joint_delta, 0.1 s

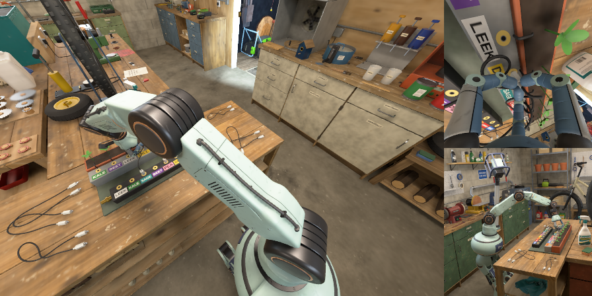R joints -25 42 67 -27 55 79, 624 211 968, 30 -20 -93, 71 -60 36, 7, tips 0 -10 130, 11 7 133, -10 7 133. Torso joints 267. Base. Camera 31 164 1510, 50 -37 -78, -60 -80 0

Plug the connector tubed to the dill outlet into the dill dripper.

R499520502485485517493t500509494i483490487m516489487 B500500500
